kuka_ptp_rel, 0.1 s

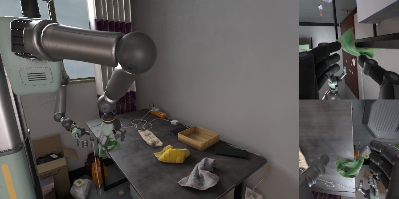R joints 81 51 -125 136 -39 -35 -32, 309 -128 864, 13 30 -94, -98 -11 -17, 71, tips 0 -45 145, 23 44 147, 0 44 146, -23 44 147. L joints 17 62 -117 92 50 27 -60, 217 208 745, 48 -80 -37, 88 46 15, 30, tips 0 24 144, 23 -22 146, 0 -24 146, -23 -24 146. Torso joints 811. Base. Camera 146 -873 1255, 43 87 -23, 89 -45 -4

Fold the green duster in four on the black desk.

R: GRIP(71.8)
L: PTP_REL {A1 -4.00, A2 -4.04, A3 3.56, A4 -6.77, A5 4.45, A6 3.34, A7 5.31}
L: GRIP(29.2)
L: SET_thumb({thumb_x 0.0, thumb_y 4.9, thumb_z 0.2})
L: SET_index({index_x 0.0, index_y -2.6, index_z 0.0})
L: SET_middle({middle_x 0.0, middle_y -2.7, middle_z 0.0})
L: SET_ring({ring_x 0.0, ring_y -2.1, ring_z 0.2})
